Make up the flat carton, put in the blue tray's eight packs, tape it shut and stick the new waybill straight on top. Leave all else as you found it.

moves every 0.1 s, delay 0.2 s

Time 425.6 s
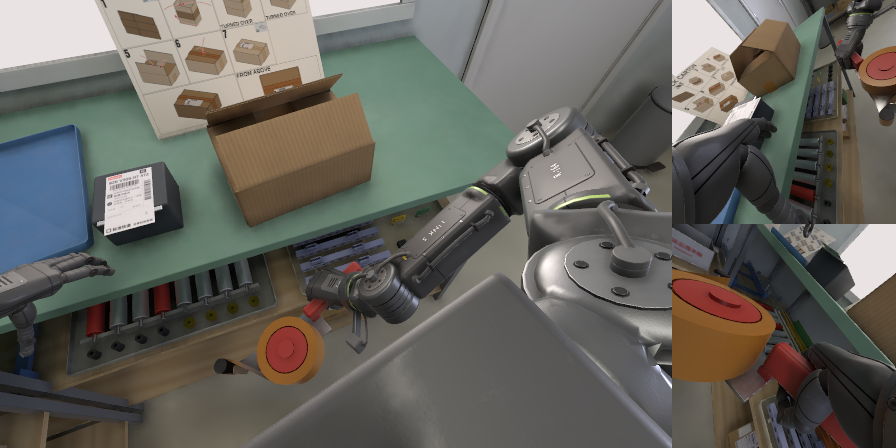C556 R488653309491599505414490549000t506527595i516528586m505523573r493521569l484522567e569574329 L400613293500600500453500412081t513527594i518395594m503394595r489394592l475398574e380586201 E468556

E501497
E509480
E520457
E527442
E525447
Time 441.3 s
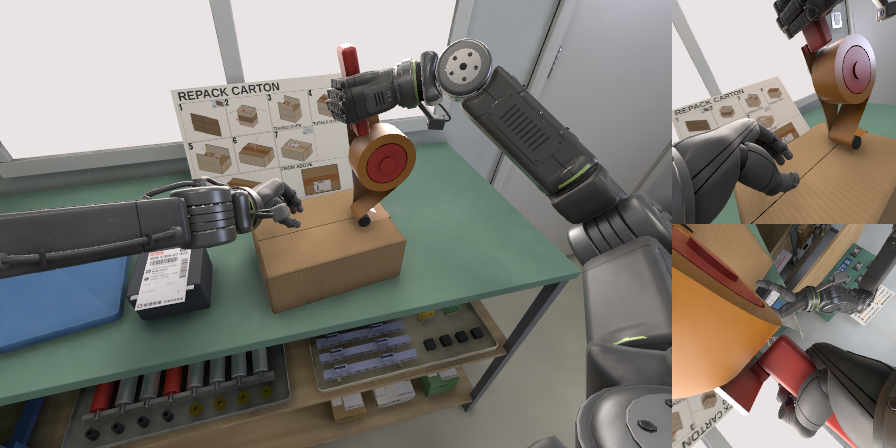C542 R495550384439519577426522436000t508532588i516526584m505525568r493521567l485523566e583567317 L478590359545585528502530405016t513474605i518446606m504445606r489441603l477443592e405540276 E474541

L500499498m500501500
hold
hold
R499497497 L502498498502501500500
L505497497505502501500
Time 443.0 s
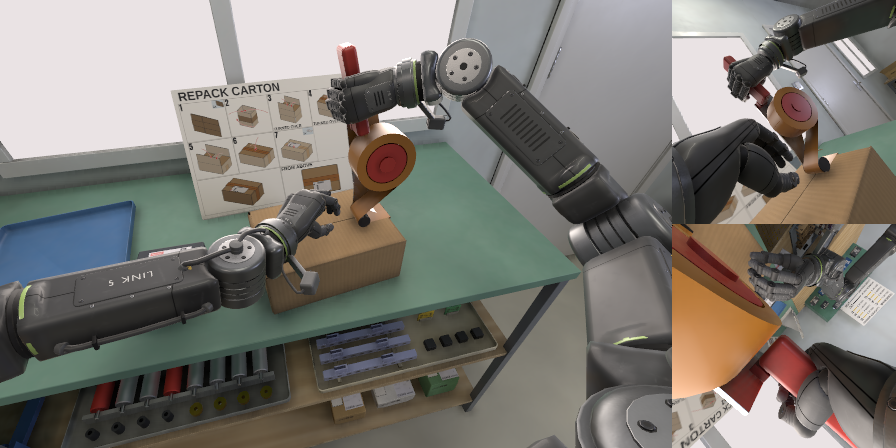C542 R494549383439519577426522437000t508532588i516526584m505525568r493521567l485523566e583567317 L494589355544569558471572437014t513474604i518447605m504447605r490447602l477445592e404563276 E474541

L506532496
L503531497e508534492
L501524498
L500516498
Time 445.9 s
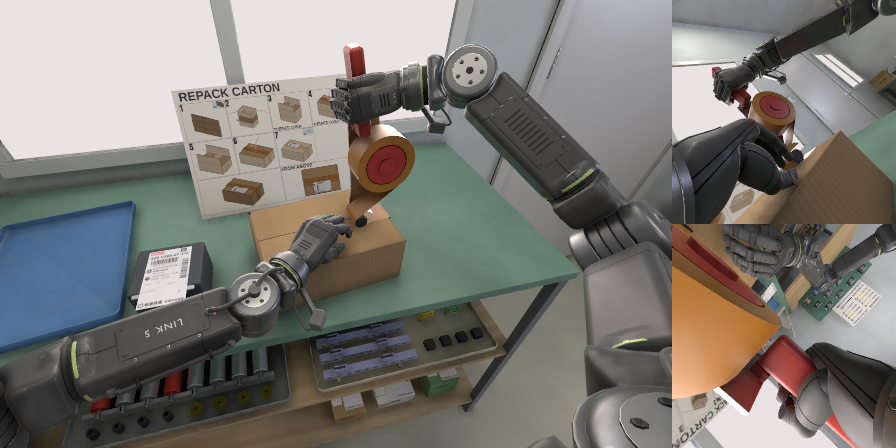C542 R496549383435514575427517433000t508532588i516526584m505525568r493521567l485523566e583569317 L498600354546561565465579450010t513470604i518447605m504447605r490447602l477445592e408582273 E474541

R480508492501499498500
R476508492501499497500t502508493
R475507491501500497500
R474507491501500497500r500500497
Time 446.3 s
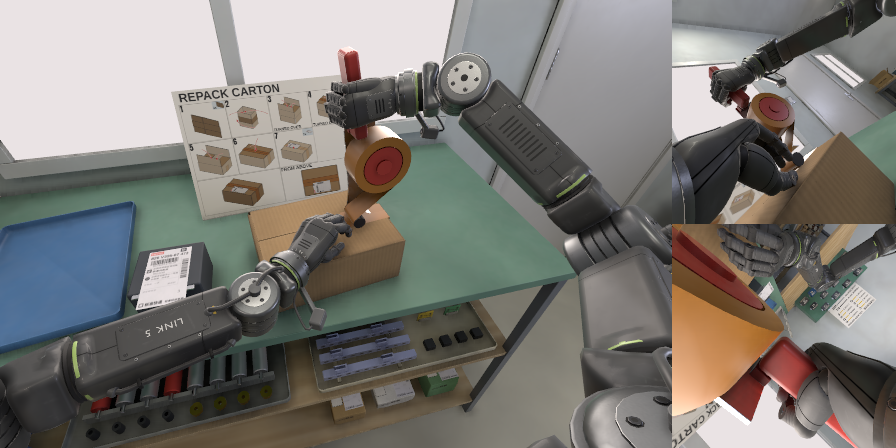C541 R492550382433512573428516432000t507532587i516526584m504524568r493521567l484523566e582571318 L498600355545561565465579450012t512472604i518447605m504447605r490447602l477445592e408582274 E474541

R473507491501500497500t502509493r500500496
R473506490501500498500 Lt502532501
R474506490501500498500r501500496
R474506490501500499500e489501506
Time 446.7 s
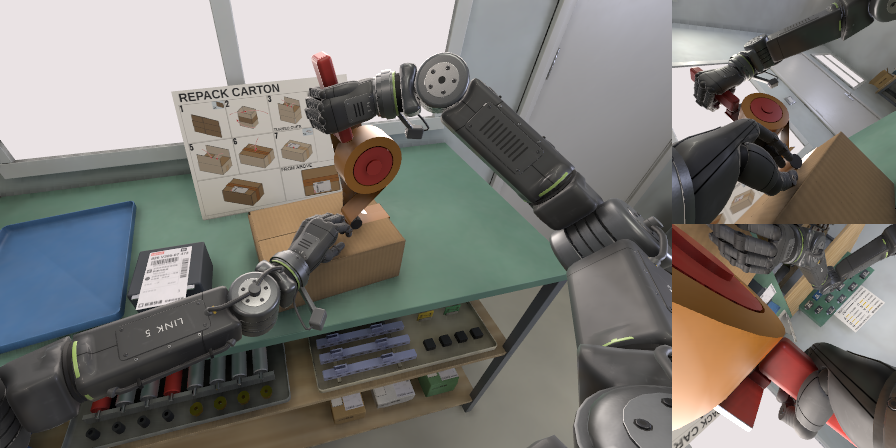C541 R485551379434515574430522432000t507532587i516526584m504524567r493521566l484523566e579570320 L498600355546561565465579450012t512472604i518447605m504447605r490447602l477445592e408582274 E474541

R474506490501500499500e490502505 Lt502532500
R473506490501500499500e488501506 Lt502531500
R473506491501500499500e487502506
R473506491501500499500e487501506 Lt502531501
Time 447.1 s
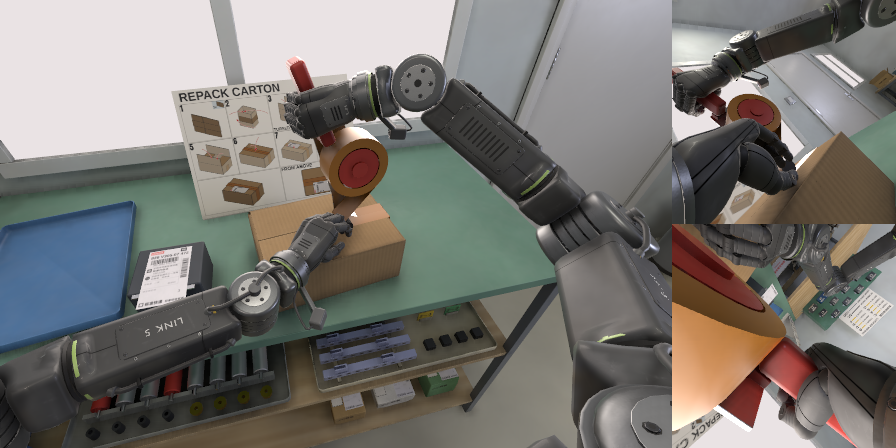C541 R477551376435517574431526433000t507532587i516526584m504524567r494522566l485524566e575569323 L498600355545561565465579450011t513471604i518447605m504447605r490447602l477445592e408582274 E474541

R474506490501500499500
R474506490501500499500
R474506489501500500500
R474506490501500500500
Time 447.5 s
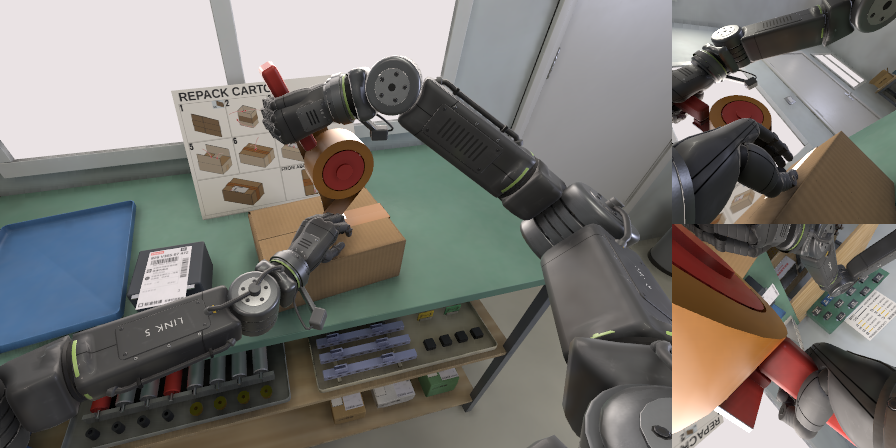C541 R470552374435519574432530433000t507532587i516526584m505524567r494522566l485524566e571568325 L498600354545561565465579450011t513471603i518447605m504447605r490447602l477445592e408582274 E474541

R474506490501500500500 Lt502532502
R474505490501500500500
R474506490501500499500 Lt502532501
R474505490501500499500
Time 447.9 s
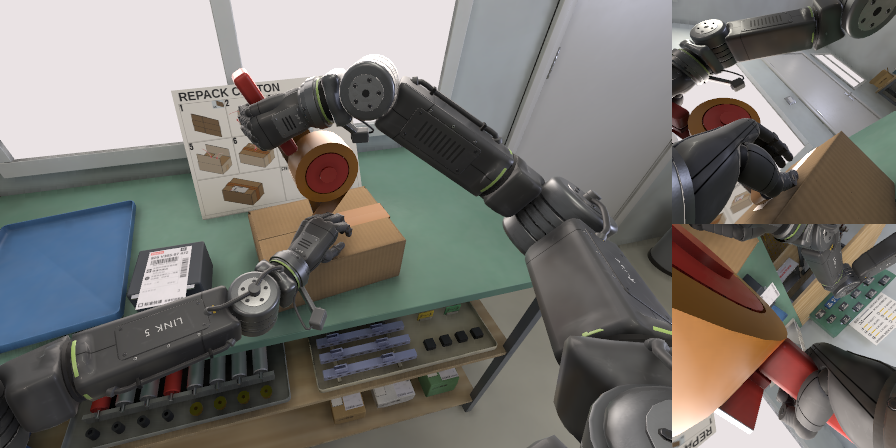C541 R461554370436520574434534433000t507532587i516526584m505524567r494522566l485524567e564567328 L498599354545561565465579450012t513472604i518447605m504447605r490447602l477446591e408581274 E474541

R474506490501501499500 Lt501532500l499499500
R474506490500501499500 Ll499500500
R475506490500501499500
R475506491500500499500 Lt501532501
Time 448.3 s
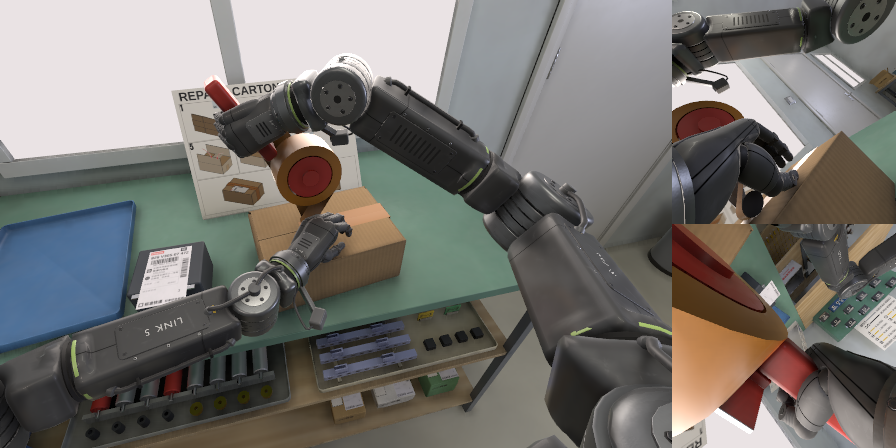C541 R454554368437521574435538434000t507532587i516526584m505524567r494522566l485524567e559567329 L498599354545561565465579450012t514472603i518447605m504447605r490447602l477445592e408581274 E474541

R474506490501500499500
R474506490501500500500
R474506490501500500500
R475506491501500500500
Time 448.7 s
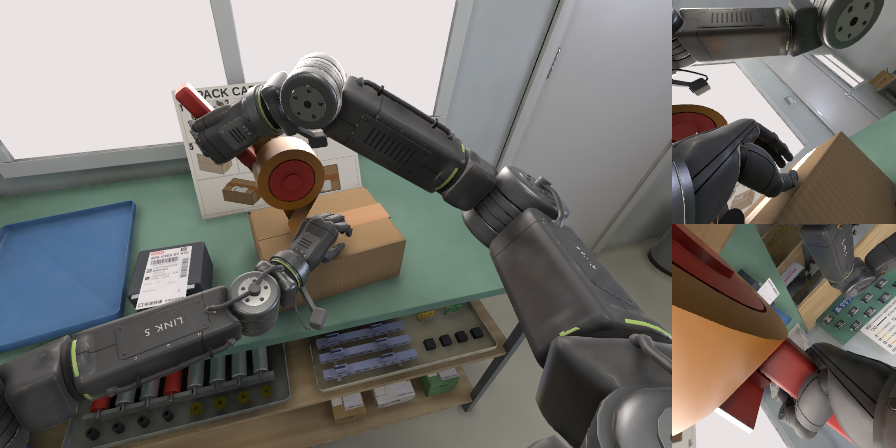C541 R447556365438523575437541434000t507532587i516526584m505524567r494522566l485524567e552565331 L498599354545561565465579450012t513472603i518447605m504447605r490447602l477445592e408581274 E474541

R475506490501500499500 Lt501533501
R475506491501500499500
R475505490501501499500
R475506490501501499500
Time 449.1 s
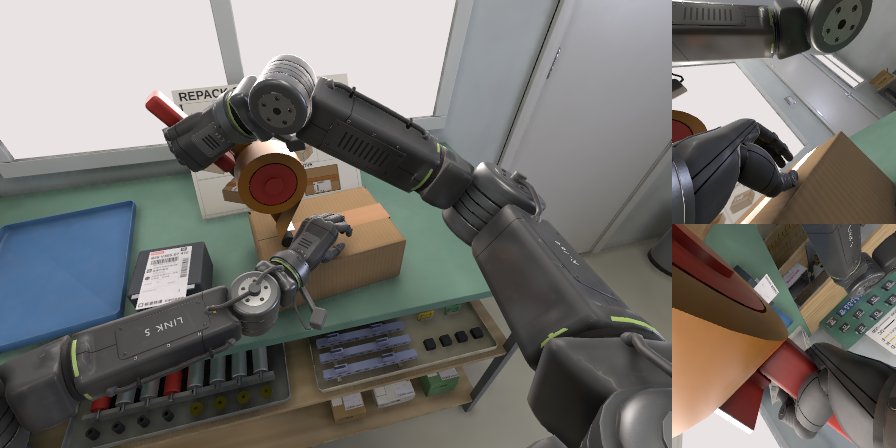C541 R439557362438524575439545435000t507532587i516526584m505524567r494522566l485524567e545564332 L498599354545561565465579450012t513472603i518447605m504447605r490447602l477445592e408581274 E474541

R475505490501501499500
R475505491501500499500
R475505490501500498500
R475506490502500496500 Lt500534501
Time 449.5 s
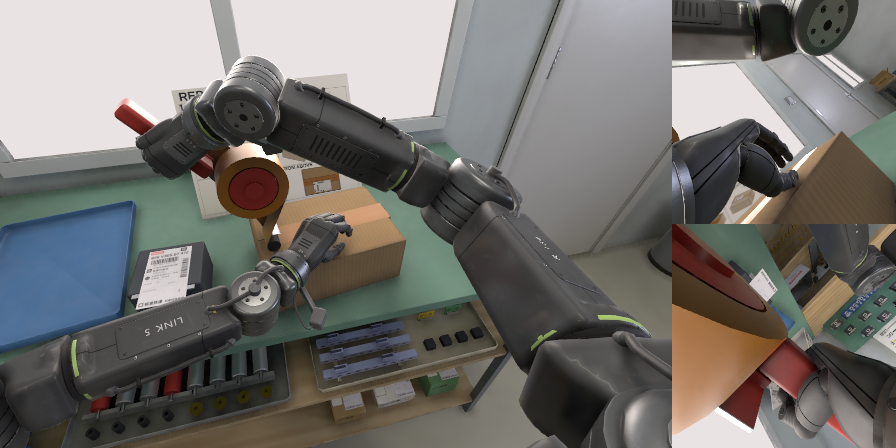C541 R432558360440526576440548436000t507532587i516526584m505524567r494522566l485524567e538563332 L498599354545561565465579450012t513472603i518447605m504447605r490447602l477445592e408581274 E474541

R475507490504500492500
R475509491506500487500
R478508492506500486500
R486504494 Lt500534500
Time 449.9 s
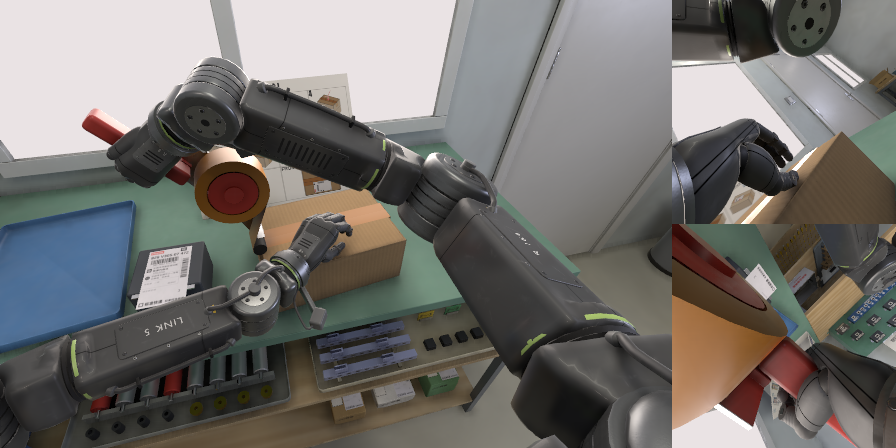C541 R424560357441528576444554437000t507532587i516526584m505524567r494522566l485524566e530561332 L498599354546561565465579450012t513472604i518447605m504447605r490447602l477445592e408581274 E474541

R494501496502500494500
Rl502500496
Lt499533500
hold
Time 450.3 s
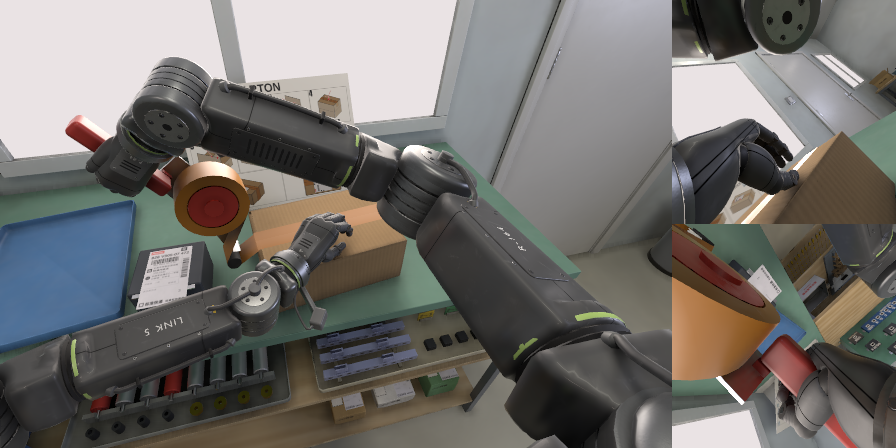C542 R420562355444530577450562440000t508532587i516526584m505525567r494522566l485522565e523557331 L499599354546561565465579450012t514472604i518447605m504447605r490447602l477445592e408581273 E474541

R500500499500500498500m500499497 Lt499532500
R498506498502500495500
R494513497504500492500 Lt499532500
R491519496505500489500
R490521495505500487500
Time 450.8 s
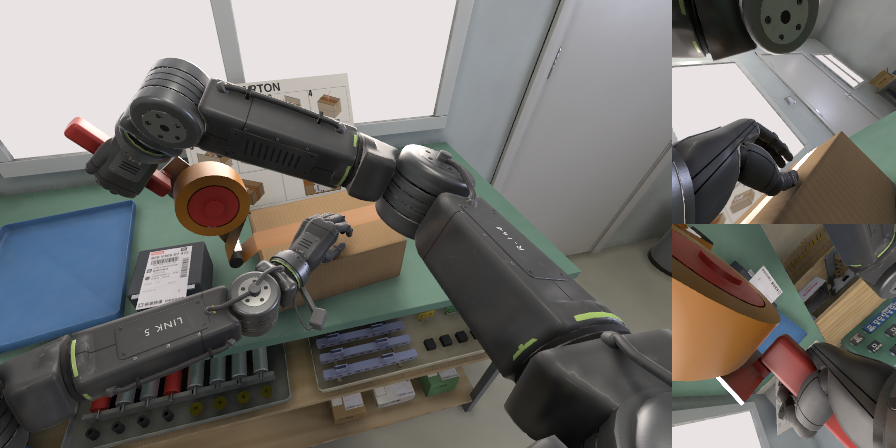C542 R419563355445531578451564440000t508532587i516526584m505525567r494522566l485522565e522557330 L499599354546561565465579450012t513472604i518447605m504447605r490447602l477445592e408581273 E474541

R493520496505500488500
R497516497505500489500
R504509500504500491500
R511502502502500493500
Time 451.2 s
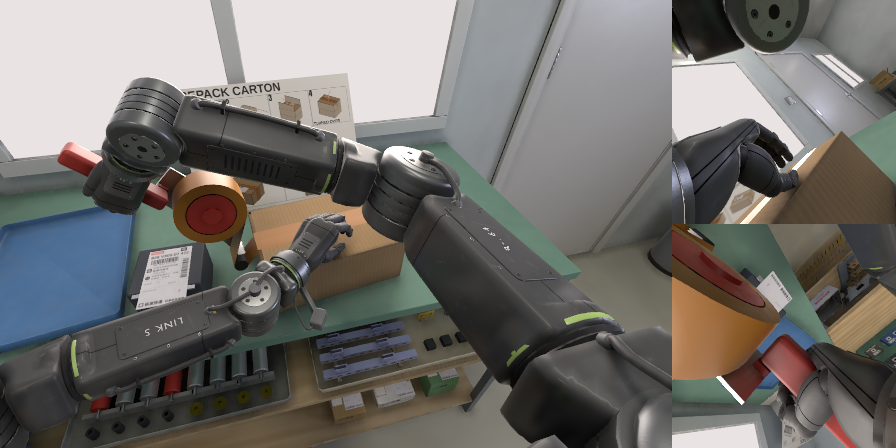C542 R417570354448532579459572444000t508532587i516526584m505525567r494522566l485522565e518557329 L499599354546561565465579450012t514472603i518447605m504447605r490447602l477445592e408581273 E474541

R516497505501500495500
R518496506501500495500e514493504
R514496505 Lt498532501
hold
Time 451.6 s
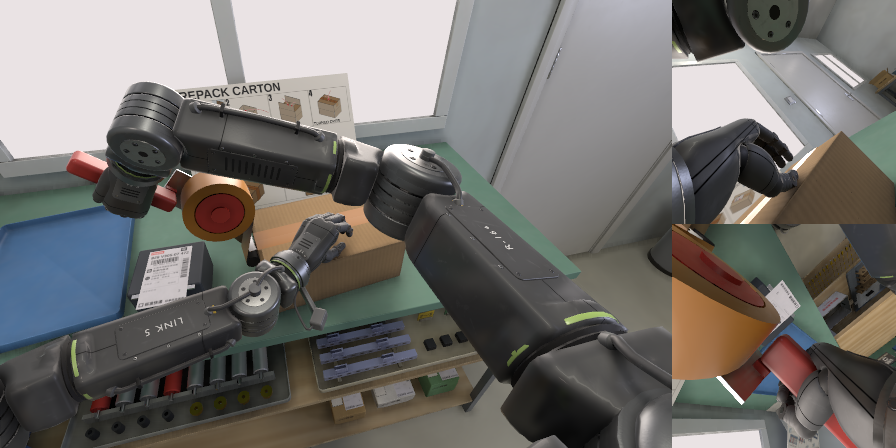C542 R420571355450533580464576446000t508532587i516526584m505525568r494522566l485522565e518556329 L499599354546561565465579450012t513472603i518447605m504447605r490447602l477445592e408581273 E474541

hold
Lt499532501
Rl502500496
Lt499533501
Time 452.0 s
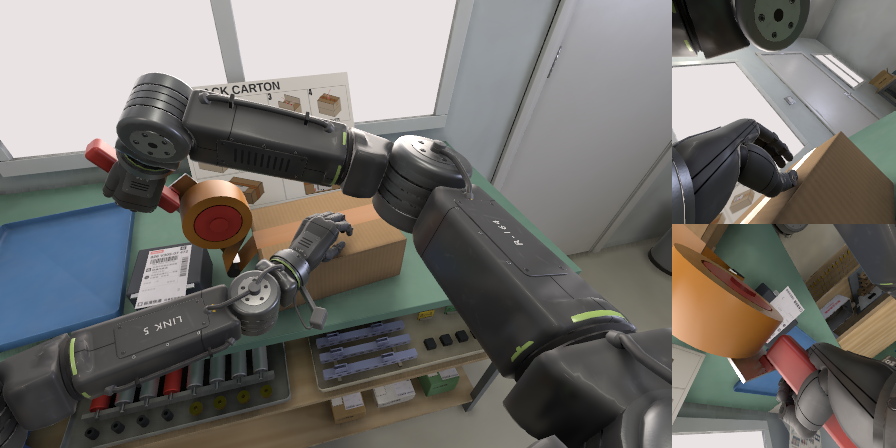C542 R422570356451533580465577446000t508532587i516526584m505525568r494521566l485522564e520554330 L499599354546561565465579450011t513471603i518447605m504447605r490447602l477445592e408581274 E474541

R502497499
R506493501
R509489502
R512487503e509492502
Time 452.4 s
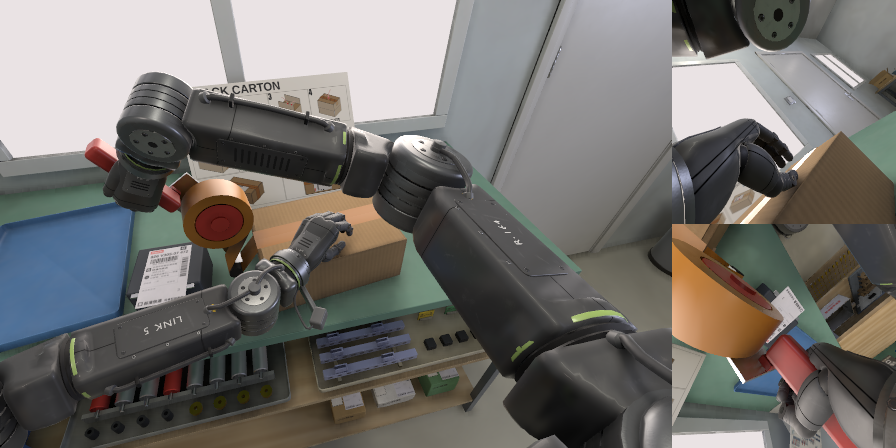C542 R422569356451534580465577447000t508532587i516526584m505525568r494521566l485522565e521554330 L499599354546561565465579450011t513471603i518447605m504447605r490447602l477445592e408581274 E474541

R511488503e510490502 Lt499534501
Re507491501
hold
hold
